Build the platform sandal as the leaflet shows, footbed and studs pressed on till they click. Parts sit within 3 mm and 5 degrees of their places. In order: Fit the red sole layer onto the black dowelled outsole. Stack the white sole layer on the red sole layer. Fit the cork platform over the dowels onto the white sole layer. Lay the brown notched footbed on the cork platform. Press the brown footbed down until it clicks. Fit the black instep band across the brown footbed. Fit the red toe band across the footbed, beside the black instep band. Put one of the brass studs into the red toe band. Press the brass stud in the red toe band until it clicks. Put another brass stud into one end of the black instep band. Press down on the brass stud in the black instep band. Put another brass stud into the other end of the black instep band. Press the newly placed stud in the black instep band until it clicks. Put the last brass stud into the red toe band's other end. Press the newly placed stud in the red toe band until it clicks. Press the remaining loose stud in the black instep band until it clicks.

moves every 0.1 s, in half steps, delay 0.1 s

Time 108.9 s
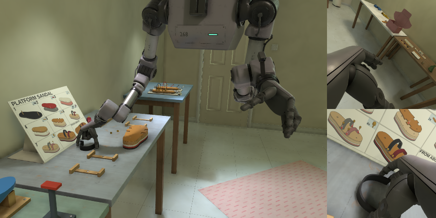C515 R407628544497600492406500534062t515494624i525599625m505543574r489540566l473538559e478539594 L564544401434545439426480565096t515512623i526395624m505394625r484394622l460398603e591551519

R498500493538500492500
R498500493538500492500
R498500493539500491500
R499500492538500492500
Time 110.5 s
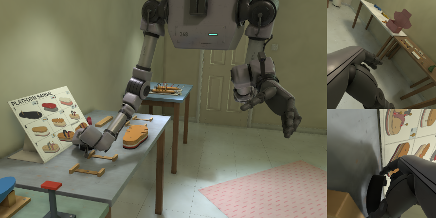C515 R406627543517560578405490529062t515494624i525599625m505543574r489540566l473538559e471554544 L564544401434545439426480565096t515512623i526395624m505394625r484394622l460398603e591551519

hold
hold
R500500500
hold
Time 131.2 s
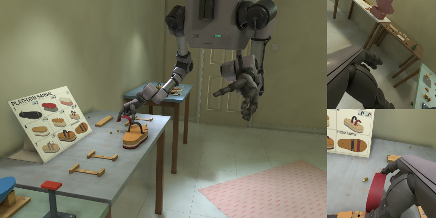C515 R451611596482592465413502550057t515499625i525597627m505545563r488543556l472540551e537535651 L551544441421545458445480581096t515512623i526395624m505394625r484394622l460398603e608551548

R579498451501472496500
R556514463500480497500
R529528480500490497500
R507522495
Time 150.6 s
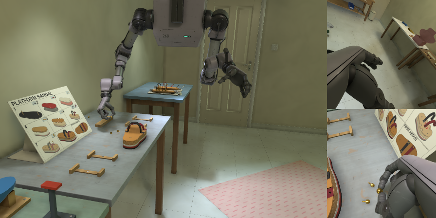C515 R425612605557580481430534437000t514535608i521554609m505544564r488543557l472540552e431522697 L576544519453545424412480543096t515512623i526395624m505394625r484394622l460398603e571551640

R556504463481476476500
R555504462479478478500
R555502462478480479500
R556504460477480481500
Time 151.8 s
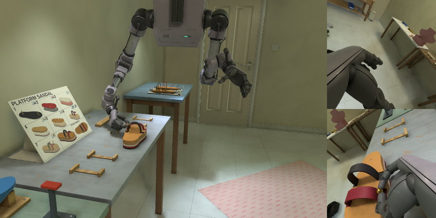C515 R452617586585549483468522408000t514535608i521554609m505545563r488543556l472540551e436539679 L576544519453545424412480543096t515512623i526395624m505394625r484394622l460398603e571551640

R500500500m500499503l500499502
hold
hold
hold
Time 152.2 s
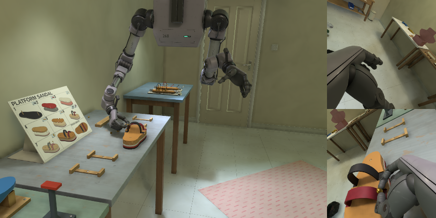C515 R452617586585549483468522408000t515534608i522554610m505544567r488542559l473539554e436539679 L576544519453545424412480543096t515512623i526395624m505394625r484394622l460398603e571551640

R499502502m500500501r500499501l500500501
hold
R499500502
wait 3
R503500500503500500500
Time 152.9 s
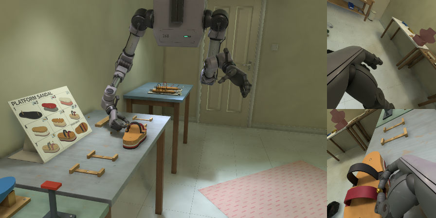C515 R452618586585549483468522408000t515534608i522554610m505544568r488541560l473539555e436539679 L576544519453545424412480543096t515512623i526395624m505394625r484394622l460398603e571551640

R504500498507500501500
R504500498507500501500
R504500498504500501500
hold
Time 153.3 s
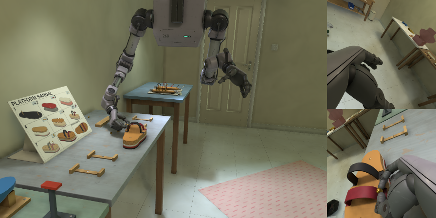C515 R453618586585550484468525409000t515534608i522554610m505544568r488541560l473539555e437540679 L576544519453545424412480543096t515512623i526395624m505394625r484394622l460398603e571551640

hold
hold
R499502502
R499502502500500497500
R498504499
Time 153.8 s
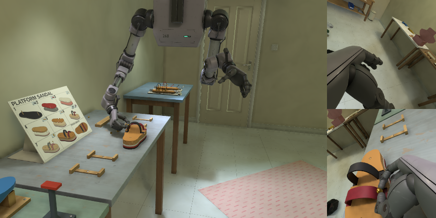C515 R453618586585550485468526409000t515534608i522554610m505544568r488541560l473539555e438540679 L576544519453545424412480543096t515512623i526395624m505394625r484394622l460398603e571551640

R498506499
R500508500
R502508501
R500506500
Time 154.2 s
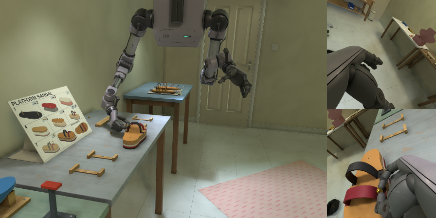C515 R453619586586549485469526409000t515534608i522554610m505544568r488541560l473539555e438540678 L576544519453545424412480543096t515512623i526395624m505394625r484394622l460398603e571551640

R500502500
hold
hold
R500502500t500504498i500496498
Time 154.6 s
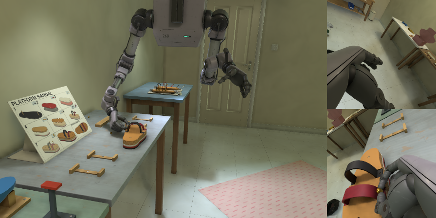C515 R453620586586549485469526409000t515534608i522554610m505544568r488541560l473539555e438541678 L576544519453545424412480543096t515512623i526395624m505394625r484394622l460398603e571551640

R500504500t501505498
Rt500502499i500499499
Rt500499500i500501500
hold
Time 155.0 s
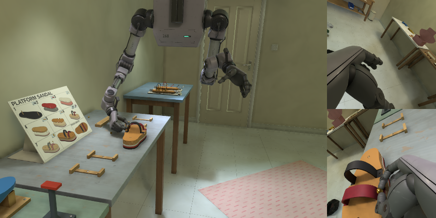C515 R453620586586549484469526409000t514534608i521554609m505544568r488541560l473539555e438541678 L576544519453545424412480543096t515512623i526395624m505394625r484394622l460398603e571551640

Rt500498500i500502500
Ri500502500
Rt500497500i500504500
Ri500504501
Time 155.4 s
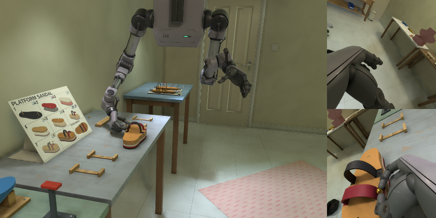C515 R453620586586549484469526409002t515532608i522555609m505544568r488541560l473539555e438541678 L576544519453545424412480543096t515512623i526395624m505394625r484394622l460398603e571551640

Rt500497500i500504501
Ri500504502
hold
R503496500501498511500t500501500
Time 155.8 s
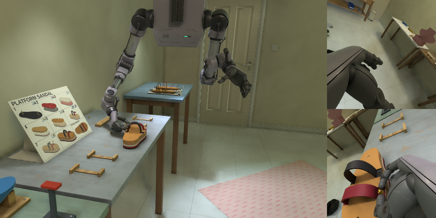C515 R453620586586549484468526409006t515530608i522557609m505544568r488541560l473539555e438541678 L576544519453545424412480543096t515512623i526395624m505394625r484394622l460398603e571551640

R506490499502498525500t500502500i500504502
R507490501505500532500t500503500m500500501r500500501
R504492501503502534500t501503501i500498500m500500506r500499506l500498505
R503492500503500534500t501505500i500494499m500500506
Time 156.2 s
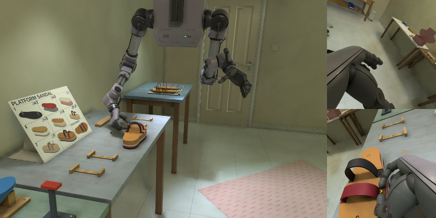C515 R453619587578561486466523409006t515531608i522561610m505544568r488541560l473539555e443540682 L576544519453545424412480543096t515512623i526395624m505394625r484394622l460398603e571551640

R506494499503500534500t501505500
R506494499502500533500t500504500i499494499l500500501
R506496499503500531500i500495500
R503500500502500520500t500503500i500495500
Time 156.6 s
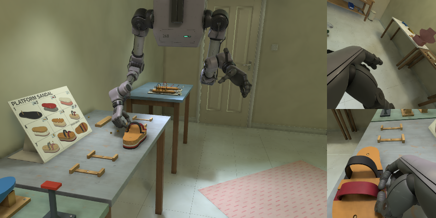C515 R453618587558580488460515409000t516537608i521554609m505544574r489540566l473537559e456541685 L576544519453545424412480543096t515512623i526395624m505394625r484394622l460398603e571551640

R501504498t500503500
R499508502t500504500
R500510503t501502498i500497498
R502514501t501504497i500497497m500500499r500500499l500500499
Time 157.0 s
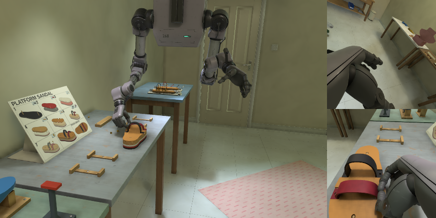C515 R453619587553584488459513410000t515538609i521550609m505544574r489540566l473537559e461542685 L576544519453545424412480543096t515512623i526395624m505394625r484394622l460398603e571551640

R502520504t501506497i500495498m500500498r500500498l500501498
R501522506t501507497m500500497r500500497
R501526508t502508498i500495499l500500498
R502528510t502510497m500500498l500500499
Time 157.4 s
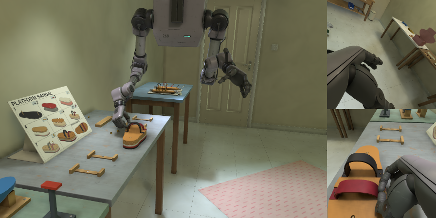C515 R453620586553584487459512410000t515536608i521548607m505544572r489540564l473538558e461542684 L576544518453545424412480543096t515512623i526395624m505394625r484394622l460398603e571551640

R502526510i499495499r500501499l500500499
R502516510t503512496i500495499m500500499
R501506508
R502494507t503508497i500499500m500500501
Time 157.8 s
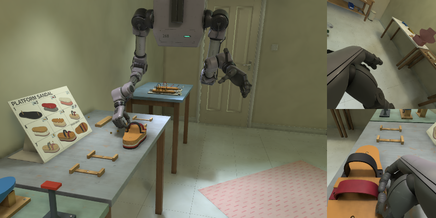C515 R453620586553584488459513410000t514536609i521547606m505544570r489541562l473538556e462542684 L576544518453545424412480543096t515512623i526395624m505394625r484394622l460398603e571551640

R501482506t502501499i501507502m500500503r500499502l500500502
R496466502t501495500i501513502m500500504r500499504l500499503
R487454503502502501500t501500501i501505502
R472452521506510505500t500498500i500504501
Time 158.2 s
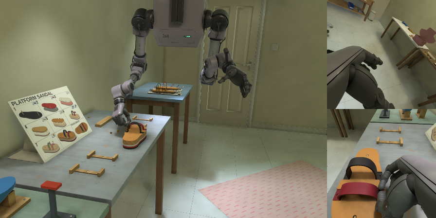C515 R452615587553584488459513410000t515536608i522556609m505544573r489540565l473537559e460541686 L576543519453545424412480543096t515512623i526395624m505394625r484394622l460398603e571552640

R460456539512518510500t500496500i500504500
R450466552517522514500t500492500i501508500
R446478556517524517500
R443486560519526518500
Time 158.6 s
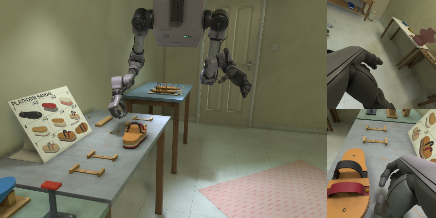C515 R443606595545589490447518417007t516531608i522562609m505544574r489540566l473537559e456534694 L576544519453545424412480543096t515512623i526395624m505394625r484394622l460398603e572551640

R445490558519528518500
R445494558519528518500
R443496560519528518500
R442498561519526518500
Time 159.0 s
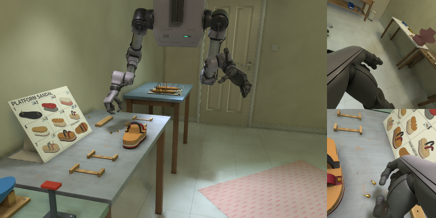C515 R431604608532595495429520433010t516529608i522564610m505544574r489540566l473537559e450525702 L576544519453545425412480543096t515512623i526395624m505394625r484394622l460398603e572551640

R443500560519526518500
R442502561520528517500
R443504560520528517500
R442504558520526519500
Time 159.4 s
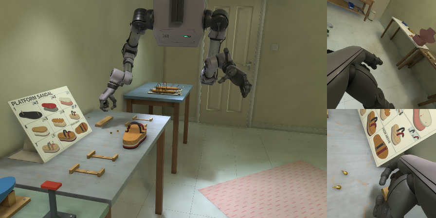C515 R419604621520598503415519451010t516529608i522564610m505544574r489540566l473537559e442518705 L576544519453545424412480543096t515512623i526395624m505394625r484394622l460398603e572551640

R442506558520526519500
R442508558519526518500
R443508557520526517500
R445512558520526517500
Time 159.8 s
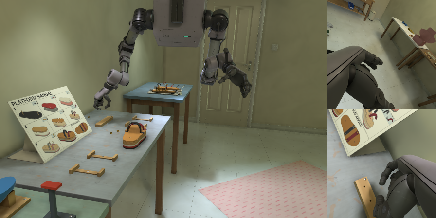C515 R406605634509599514405513470010t516529608i522564610m505544574r489540566l473537559e435513705 L576544519453545424412480543096t515512623i526395624m505394625r484394622l460398603e571551640

R443514557519528518500
R443516557519526518500
R443520557520526519500
R444524555522526518500
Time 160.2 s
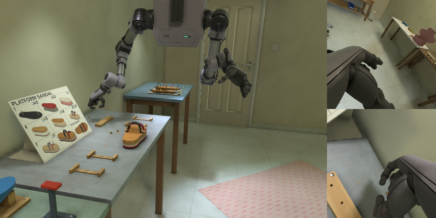C515 R394608647501596527400504491010t516529608i522564610m505544574r489540566l473537559e431514703 L576544519453545424412480543096t515512623i526395624m505394625r484394622l460398603e571551640

R448528553520528517500
R447536552519528518500
R450542552519526518500
R458552545519524515500
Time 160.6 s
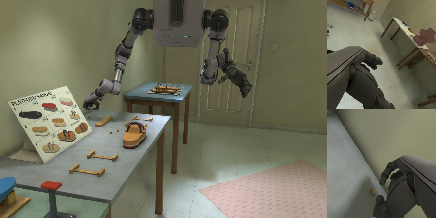C515 R382615659496591540401491511010t516529608i522564610m505544574r489540566l473537559e432521698 L576544519453545424412480543096t515512623i526395624m505394625r484394622l460398603e571551640

R464558540517522514500
R479552529510514510500
R492540522
R499522514502500501500
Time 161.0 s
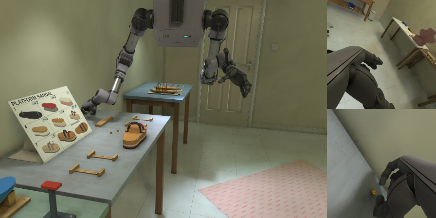C515 R375625667495587549404481523010t516529608i522564610m505544574r489540566l473537559e436532689 L576543518453545424412480543096t515512623i526395624m505394625r484394622l460398603e571551640

R499508504
hold
hold
hold
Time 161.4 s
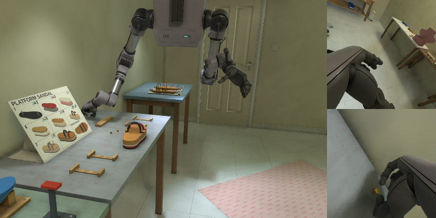C515 R375627668494586550404481522010t516529608i522564610m505544574r489540566l473537559e437534688 L576544519453545424412480543096t515512623i526395624m505394625r484394622l460398603e571551640

hold
R496506505
R491510508
R490514510500498500500
R492514509
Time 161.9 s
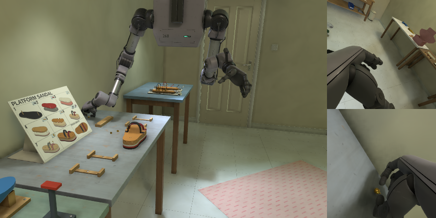C515 R375628669494586550404481522010t516529608i522564610m505544574r489540566l473537559e437534687 L576544519453545424412480543096t515512623i526395624m505394625r484394622l460398603e571551640

R497514510
R498512509
hold
R500504503
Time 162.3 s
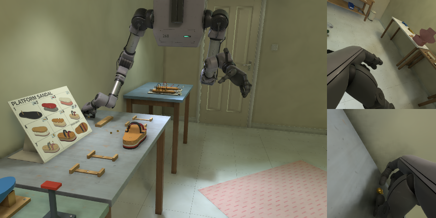C515 R373631671494586550404481521010t515529608i522564610m505544574r489540566l473537559e438535686 L576543519453545424412480543096t515512623i526395624m505394625r484394622l460398603e571551640

Rt501503501i500498500
Rt501506501i500495500
hold
Ri500495500
Ri500495500
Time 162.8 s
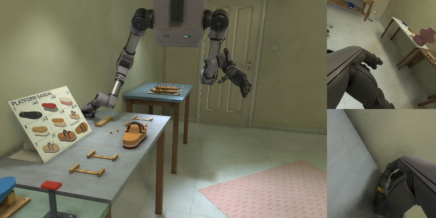C515 R373631671494587550404481521002t515534608i522560610m505544574r489540566l473537559e438535686 L576544519453545424412480543096t515512623i526395624m505394625r484394622l460398603e571551640

Ri500495500
Rt501502500i500500499
Rt501500499i500499499r500500499
Rt501503498i500496498m500500497r500500497l500501498
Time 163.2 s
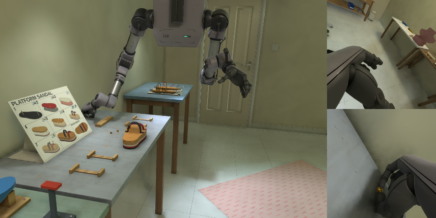C515 R373631671494586550404481521000t515535608i522557609m505544574r489540566l473537559e438535686 L576544519453545424412480543096t515512623i526395624m505394625r484394622l460398603e571551640

Ri500495498l500500497
Rt501504499i500495498m500500497r500500497
R501494498t501502500i500497499m500500497r500500497l500500498
R501486498t501503499m500500497l500500498
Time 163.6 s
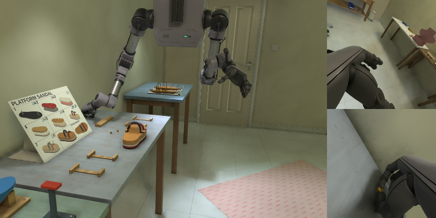C515 R373631671494587550404481521000t515535607i522555609m505544571r489540563l473537557e438535686 L576544519453545424412480543096t515512623i526395624m505394625r484394622l460398603e571551640

R500474500t501501500i500498500m500500497r500500497l500500498
R499466502i500498499m500500497r500501498l500501498
R499466502m500500499r500501499l500501499
R499472502t500503499i500497499
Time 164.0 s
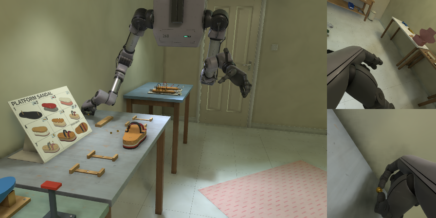C515 R373625671494586550404481521000t515535608i522556610m505544567r488541559l473538554e436532689 L576544519453545424412480543096t515512623i526395624m505394625r484394622l460398603e571551640

R500484500
hold
hold
hold
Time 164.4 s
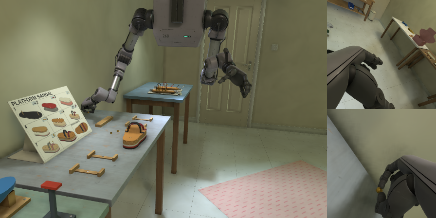C515 R373622671494587550404481521000t515535608i522555610m505544567r488541560l473538554e434529692 L576544519453545424412480543096t515512623i526395624m505394625r484394622l460398603e571551640

R509494489495496496500
R519486477489492491500
R532478464484486484500
R539476452480482481500
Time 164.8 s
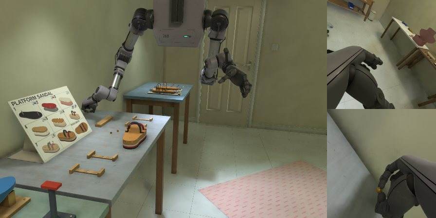C515 R376621668496589545403486518000t515535608i522555610m505544567r488541560l473538554e433527694 L576544519453545424412480543096t515512623i526395624m505394625r484394622l460398603e571551640

R547478443478480479500
R550482440477480478500i500497498
R551486441475480477500t501504499i500496498
R548488441477480478500t501504498m500500499r500501499l500501499
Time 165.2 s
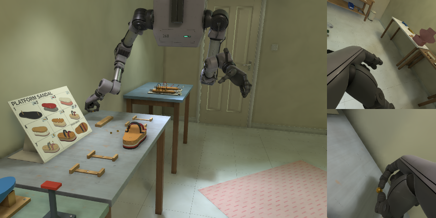C515 R386616655504595530400503504000t515535608i522555610m505544567r488541560l473538554e431518700 L576544519453545424412480543096t515512623i526395624m505394625r484394622l460398603e571551640

R548490441477480478500t501505498i500496497m500500498
R549492437475480477500i500495497m500500497r500501498l500501498
R551492438475480477500m500501498
R548494438477480478500m500501498r500501498
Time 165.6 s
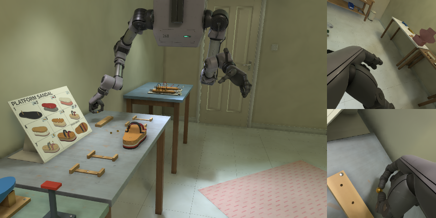C515 R397614642516598515402518488000t515536608i522555609m505544565r488542558l472539552e429514702 L576544519453545424412480543096t515512623i526395624m505394625r484394622l460398603e571551640

R550494440475480477500l500501499
R550496440475480477500
R548496438475480480500m500500499r500500499
R548498438475480480500
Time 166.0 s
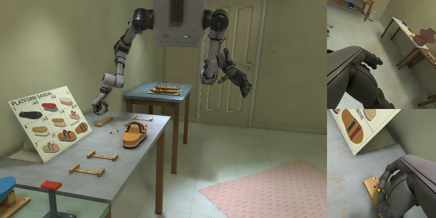C515 R408613628530595501409529470000t514536608i522555609m505545563r488543557l472540551e429513702 L576544519453545424412480543096t515512623i526395624m505394625r484394622l460398603e571551640

R548498438475480477500
R549498437475480477500
R549498437477480478500
R549500437477480478500
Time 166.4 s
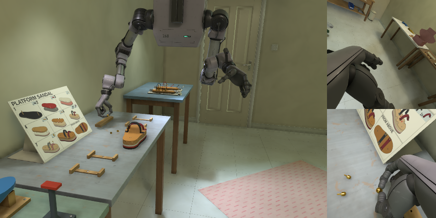C515 R419613614545589490420535451000t514536608i522555609m505545563r488543556l472540551e431517701 L576544519453545424412480543096t515512623i526395624m505394625r484394622l460398603e571551640

R548500438477480478500
R547500440477480478500
R548502438477480478500
R548504438477480478500
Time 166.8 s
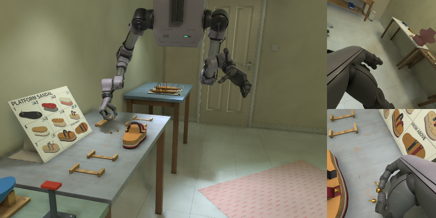C515 R430612601560578484434537434000t514536608i522555609m505545563r488543556l472540551e434525696 L576544519453545424412480543096t515512623i526395624m505394625r484394622l460398603e571551640

R548502436477480478500
R548502436477478478500
R548504438478478479500
R549504437478480477500
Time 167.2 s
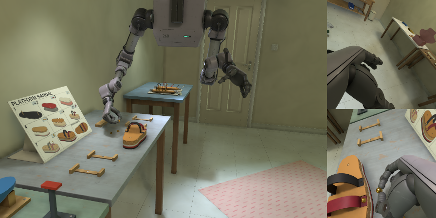C515 R441613587574565481451532419000t514536608i522555609m505545563r488543556l472540551e436533688 L576544519453545424412480543096t515512623i526395624m505394625r484394622l460398603e571551640

R548506438479480478500
R543510445480482481500
R530522463486488486500
R515532481492494494500
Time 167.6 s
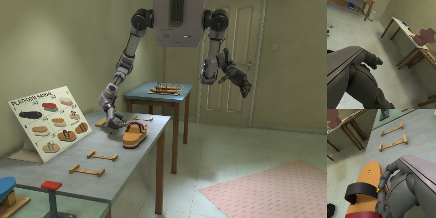C515 R451614575585550483467525409000t514536608i522555609m505545563r488543556l472540551e438542675 L576544519453545424412480543096t515512623i526395624m505394625r484394622l460398603e571551640

R504524495498496499500
Rt502503499i500497499m500500501
Rt501503499i500498499m500500502r500499501l500499501
Rt501502499m500499503r500499503l500499502
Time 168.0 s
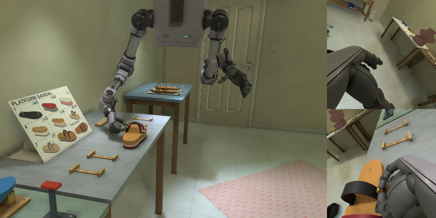C515 R452617573586549484469524408000t515535608i522555610m505545563r488543556l472540551e439545669 L576544519453545424412480543096t515512623i526395624m505394625r484394622l460398603e571551640

R502502501m500499503
R503504500500500497500m500499503r500499503l500499502
R503504500499502494500
R501504498
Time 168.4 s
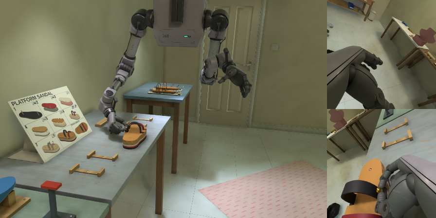C515 R452618574586548484469524408000t515535608i522555610m505544567r488542559l472539553e440545669 L576544519453545424412480543096t515512623i526395624m505394625r484394622l460398603e571551640

R500504500
R500504500
R500506500
R500508500
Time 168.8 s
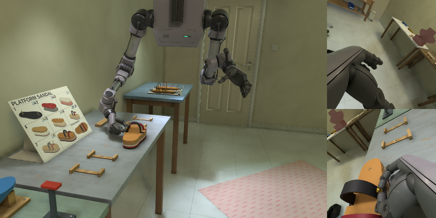C515 R452619573587547483469524408000t515535608i522555610m505544568r488541560l473539554e440546669 L576544519453545424412480543096t515512623i526395624m505394625r484394622l460398603e571551640

R500508500
hold
R500502500500498500500
R500502500
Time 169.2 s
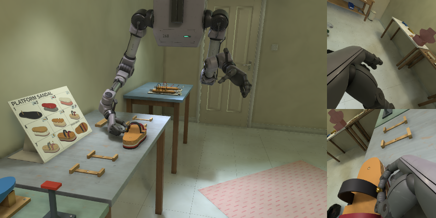C515 R452620573587546483469524408000t515535608i522555610m505544568r488541560l473539554e440546668 L576544519453545424412480543096t515512623i526395624m505394625r484394622l460398603e571551640

hold
Rt500503499
Lm500507500r500502500
Lm500533494r502520501l502508504
Lm500555473r504552487l508536505
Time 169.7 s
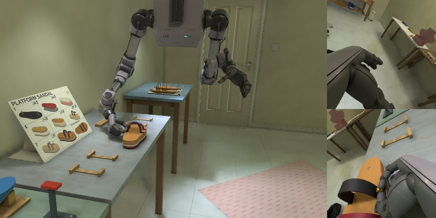C515 R452620573587546484470524408000t516535608i522555610m505544568r488541560l473539554e440546667 L576544519453545424412480543096t515512623i526395624m505395625r484394622l460398603e571551640

Li500501500m500551457r505562457l512560485
Lm500528461r503541447l510553458
Lm500508478r500514460l505527455
Lm500503492
